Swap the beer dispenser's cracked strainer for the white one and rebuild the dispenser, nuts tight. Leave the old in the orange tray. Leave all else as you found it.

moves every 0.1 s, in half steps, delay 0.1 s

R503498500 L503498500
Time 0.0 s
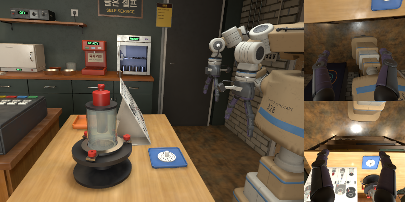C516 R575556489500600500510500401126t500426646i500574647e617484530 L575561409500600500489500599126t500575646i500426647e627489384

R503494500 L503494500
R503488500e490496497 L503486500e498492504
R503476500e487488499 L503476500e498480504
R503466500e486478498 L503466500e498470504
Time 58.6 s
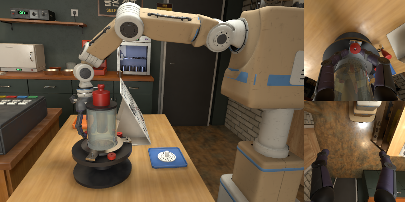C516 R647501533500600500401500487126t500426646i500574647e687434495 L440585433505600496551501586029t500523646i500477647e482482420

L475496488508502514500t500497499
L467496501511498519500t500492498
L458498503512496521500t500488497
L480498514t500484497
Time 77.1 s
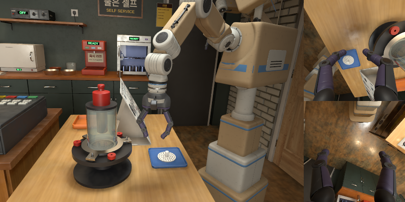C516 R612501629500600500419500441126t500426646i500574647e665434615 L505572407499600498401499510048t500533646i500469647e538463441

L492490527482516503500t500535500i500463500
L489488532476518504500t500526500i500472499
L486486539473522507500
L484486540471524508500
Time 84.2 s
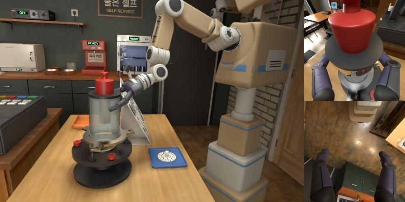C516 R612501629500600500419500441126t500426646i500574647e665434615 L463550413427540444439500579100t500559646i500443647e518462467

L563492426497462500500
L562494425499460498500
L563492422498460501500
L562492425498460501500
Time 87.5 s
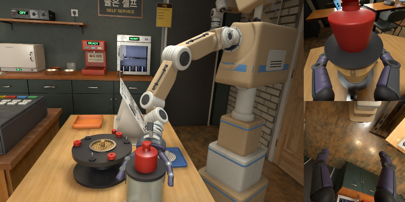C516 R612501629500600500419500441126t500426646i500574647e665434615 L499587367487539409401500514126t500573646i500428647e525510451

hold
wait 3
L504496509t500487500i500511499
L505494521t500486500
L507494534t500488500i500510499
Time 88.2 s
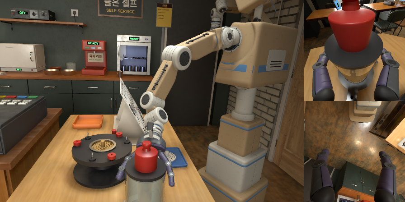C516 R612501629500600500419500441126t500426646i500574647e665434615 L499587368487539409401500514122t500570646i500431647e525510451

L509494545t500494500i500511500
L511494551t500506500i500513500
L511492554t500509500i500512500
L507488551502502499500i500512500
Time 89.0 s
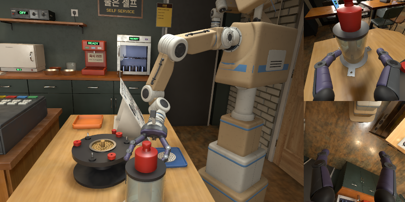C516 R612501629500600500419500441126t500426646i500574647e665434615 L500583387483543411402500519090t500567646i500460647e521499452

L478462552523526494500i500512500
L473464553523528491500t500496500i500504500
L471466552525530490500t500474500i500520494
L465468551526530489500t500487500i500505500e509414516
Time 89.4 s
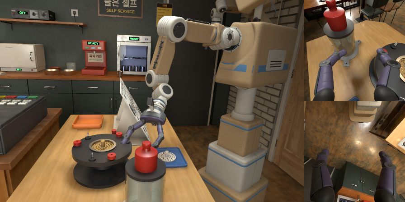C516 R612501629500600500419500441126t500426646i500574647e665434615 L495577398470556423407500536077t500566646i500473647e520481454

L458472549527532486500t500483499e514424512
L452478546526532484500t500489499
L448482544527534483500t500488500
L443486540526534482500t500488500
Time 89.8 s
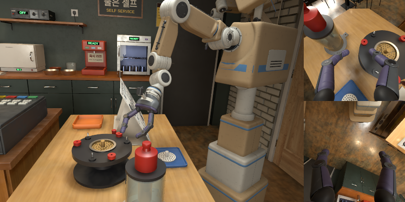C516 R612501629500600500419500441126t500426646i500574647e665434615 L486572410462572442417501556048t500543646i500479646e522466457

L439490535523534481500t500488500
L437496532523534481500t500488500
L441502527519532482500t500493499i500511497
L446504521516528484500t500481493i500530486
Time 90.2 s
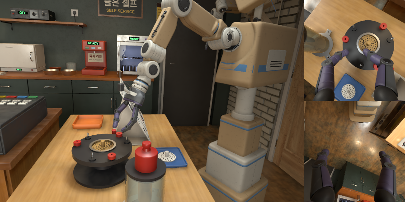C516 R612501629500600500419500441126t500426646i500574647e665434615 L473572418462585465433501574034t500528646i500478647e523462458

L457504515512522486500t500496499i500504499
L471502511508514490500t500501502i500489504
L480500507505510494500i500481507
L492500503503506498500
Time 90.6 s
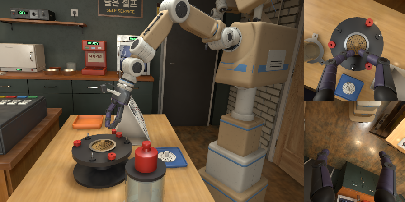C516 R612501629500600500419500441126t500426646i500574647e665434615 L463573422467592478446501584014t500520644i500489644e521467457

hold
hold
hold
hold
hold
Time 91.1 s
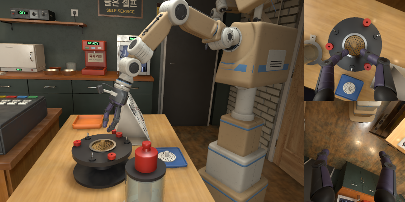C516 R612501629500600500419500441126t500426646i500574647e665434615 L461574423467592480449500586028t500523646i500478646e521469457

hold
L498516497502500499500
L493538493
L490552490
L489552491
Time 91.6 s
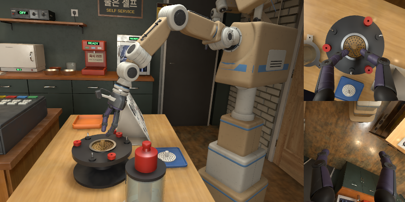C516 R612501629500600500419500441126t500426646i500574647e665434615 L460579422468593481449500586028t500523646i500478646e520474456

L493542493
L498524497
L502510499
hold
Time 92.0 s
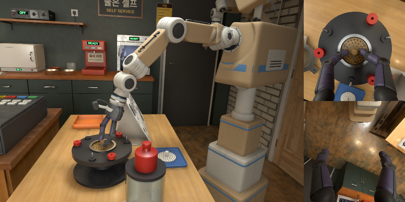C516 R612501629500600500419500441126t500426646i500574647e665434615 L458588421468593481449500586028t500523646i500478646e519484454

hold
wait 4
Lt500494500i500505500
hold
Lt500494500
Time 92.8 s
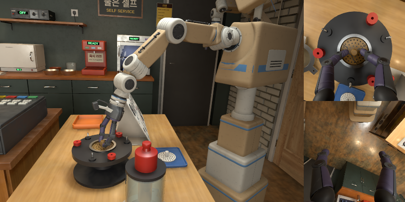C516 R612501629500600500419500441126t500426646i500574647e665434615 L458588421468593481449500586026t500522646i500479646e519485454

Lt500494500i500505500
Lt500494500i500505500
Lt500494500
Lt500497498i500504498
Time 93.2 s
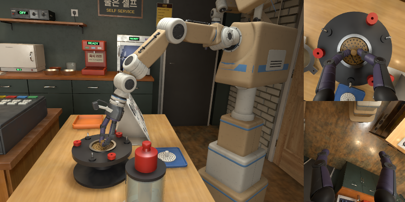C516 R612501629500600500419500441126t500426646i500574647e665434615 L458588421468593481449500586013t500514647i500484647e519485454

Lt500493496i500511495
Lt500488494i500519492
Lt500487494i500519492
L504488499
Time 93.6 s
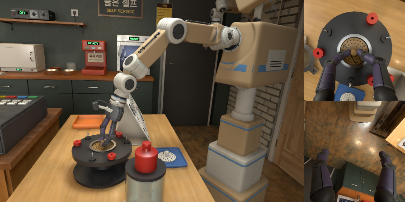C516 R612501629500600500419500441126t500426646i500574647e665434615 L458588421468593481449500586011t500513646i500485646e519485454

L504476499
L504458499
L504442499
L504426499
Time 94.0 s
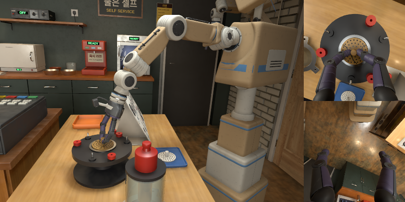C516 R612501629500600500419500441126t500426646i500574647e665434615 L458584421468593481449500586010t500512646i500486646e519481455

L503414500
L503416500
L504434499
L503458498
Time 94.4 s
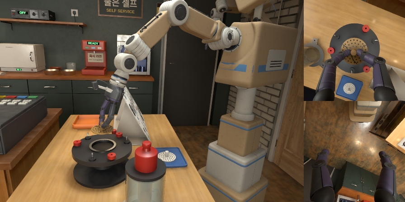C516 R612501629500600500419500441126t500426646i500574647e665434615 L458568421468593481449500586010t500512646i500486646e521468457

hold
hold
hold
hold
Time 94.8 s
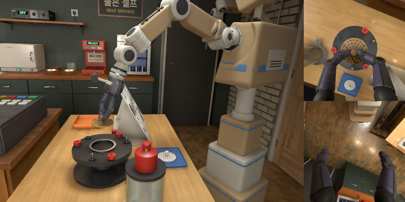C516 R612501629500600500419500441126t500426646i500574647e665434615 L458563421468593481449500586010t500512646i500486646e522464458

B501501497
B501504487
L503496500 B502509473
B503514458
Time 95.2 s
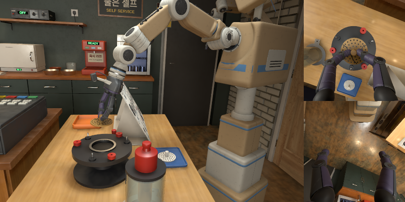C516 R613501629500600500418500443126t500426646i500574647e666434614 L455563423467593482450500587010t500512646i500486646e520464460

B504518446
L502498499499500498500 B505520438
B506523430
B506524426
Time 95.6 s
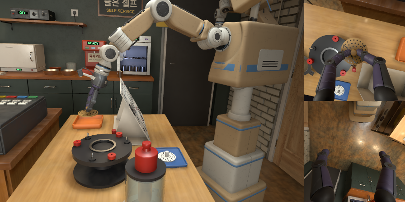C516 R621501630500600500410500456126t500426646i500574647e671434607 L434564450466593487464500593010t500512646i500486646e503465476

B506524424
B506523429
B505522435
B504518444
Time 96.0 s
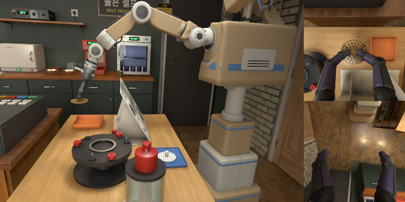C516 R633501628500600500403500476126t500426646i500574647e677434595 L412563493464593494485501599010t500512646i500486646e485464504

B503514455
B503511469
B501506484
hold
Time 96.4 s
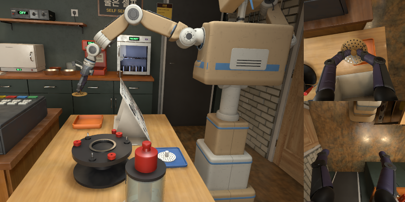C516 R640501626500600500401500490126t500426646i500574647e680434587 L403563522463593499498501600010t500512646i500486646e477464523

hold
hold
hold
hold
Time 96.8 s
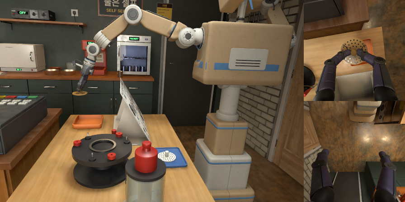C516 R641501625500600500400500491126t500426646i500574647e680434586 L402563524463593499499500600010t500512646i500486646e476464524

hold
hold
hold
hold
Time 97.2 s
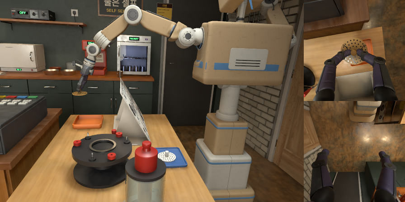C516 R640501625500600500400500491126t500426646i500574647e679434586 L402563524463593499499500600010t500512646i500486646e476464524

hold
L511518505500502500500
L522546514
L533576523501504502500
L542598529501508502500
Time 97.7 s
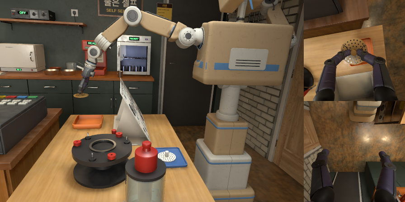C516 R641501625500600500400500491126t500426646i500574647e679434586 L404568525463593500500500600010t500512646i500486646e475466524

L547608533501508502500
L545602529501506502500
L538582522500506500500
L526556516
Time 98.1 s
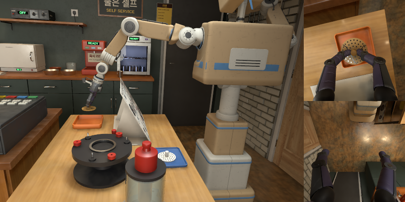C516 R640501625500600500400500491126t500426646i500574647e679434586 L412590532463593502505500600010t500512646i500486646e472479524

L515524507
L508504501
hold
hold
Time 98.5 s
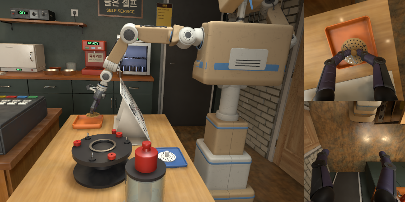C516 R641501625500600500400500491126t500426646i500574647e680434586 L416599534463593502507500600010t500512646i500486646e472486523

hold
hold
L484512491
L470528485
L477544484
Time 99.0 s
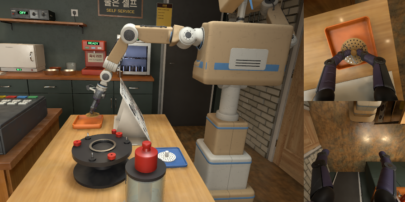C516 R641501626500600500400500491126t500426646i500574647e679434586 L414600534463593502507500600010t500512646i500486646e472488522

L489548491
L498540494
L503524498
L506512498
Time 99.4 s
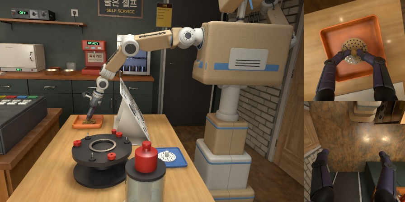C516 R640501625500600500400500491126t500426646i500574647e679434586 L410610532464593502507500600010t500512646i500486646e473502519

hold
L503496498501500502500
hold
hold
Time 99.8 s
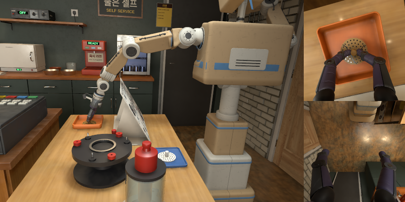C516 R641501625500600500400500491126t500426646i500574647e679434586 L411612532463593503507500600010t500512646i500486646e474504519

Lt500491497i500515494
Lt500497499i500505498
Lt500501500i500499500
Lt500503500i500497500
Lt500505500i500495500
Lt500509500i500493500
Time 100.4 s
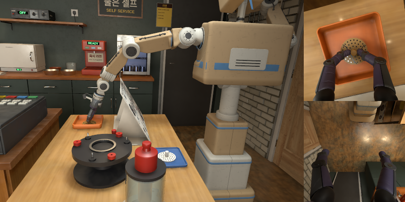C516 R641501625500600500400500491126t500426646i500574647e679434586 L411612532463593503507500600015t500515646i500483646e474504519

Lt500507500i500495500
L503496498t500504500
L503492498
L505472497
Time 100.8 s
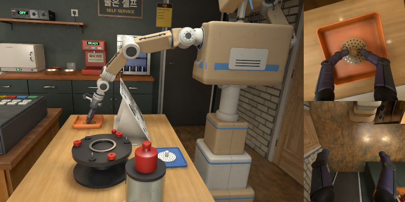C516 R641501625500600500400500491126t500426646i500574647e679434586 L411612532463593503507500600028t500523646i500478646e474504519

L506448498
L504432499
L498430497
L479424498
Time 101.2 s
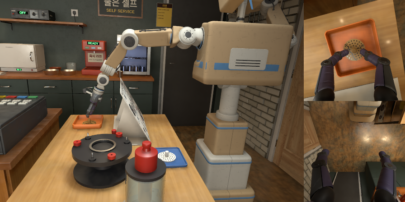C516 R641501625500600500400500491126t500426646i500574647e679434586 L411601532462593503507500600028t500523646i500478646e472493521

L458418500
L444410500
L438406499
L448418500
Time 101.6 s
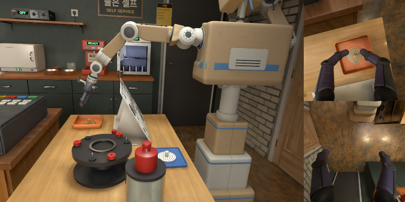C516 R640501625500600500400500491126t500426646i500574647e679434586 L401584533462593503507500600028t500523646i500478646e472483524

L469444497
L485468496
hold
hold
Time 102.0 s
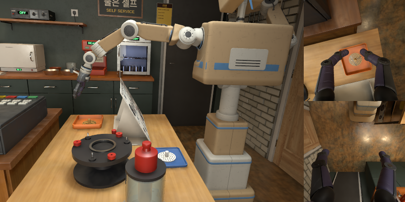C516 R641501625500600500400500491126t500426646i500574647e679434586 L394574533463593503507500600028t500523646i500478646e472481525

hold
hold
hold
L505494497
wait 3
B500499503
B498495514
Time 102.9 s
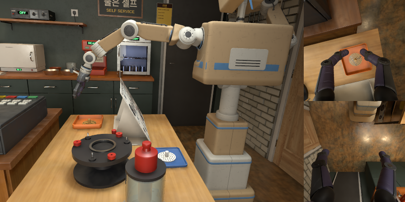C516 R641501625500600500400500491126t500426646i500574647e680434586 L394574533463593503507500600028t500523646i500478646e472481525

B497490528
B495484542
B494480555
B493476565
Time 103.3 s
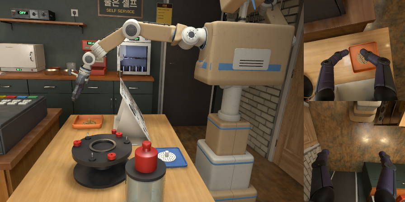C516 R637501626500600500401500483126t500426646i500574647e680434590 L398575515463593500499500600028t500523646i500478646e477481513

B493474570
B493473573
B493473572
B493475568
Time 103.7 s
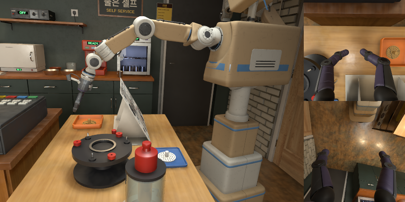C516 R627501627500600500407500463126t500426646i500574647e676434600 L416574470463593492479500598028t500523646i500478646e494481484

B493477563
B494481550
B495486537
B497491524
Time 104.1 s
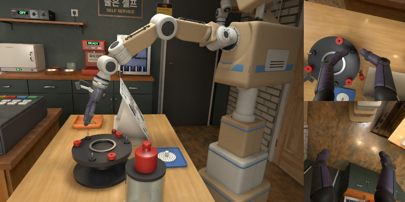C516 R619501626500600500415500447126t500426646i500574647e671434608 L440574434465593486462499592028t500523646i500478646e513481461

hold
hold
hold
hold
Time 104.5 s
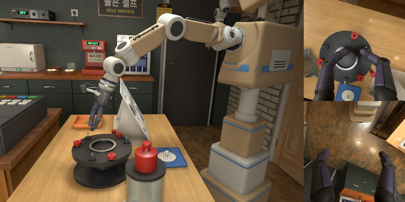C516 R617501626500600500417500444126t500426646i500574647e670434610 L446574426466593484458500591028t500523646i500478646e518482456

hold
hold
hold
hold
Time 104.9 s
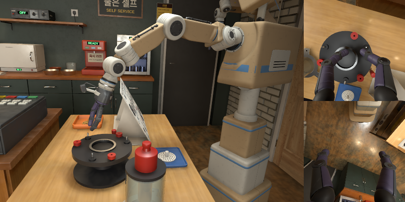C516 R617501626500600500417500444126t500426646i500574647e670434610 L446574426466593484458500591028t500523646i500478646e518481457

hold
hold
L528494515500490500500
L553492534500476500500
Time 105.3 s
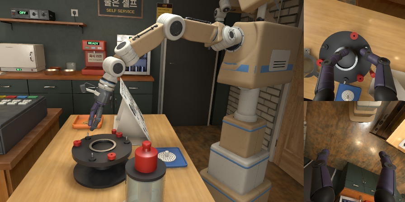C516 R617501626500600500417500444126t500426646i500574647e670434610 L446574426466593484458500591028t500523646i500478646e518481457

L583494552500462500500
L607498562500452500500
L621506562500446500500
L627516555499444498500
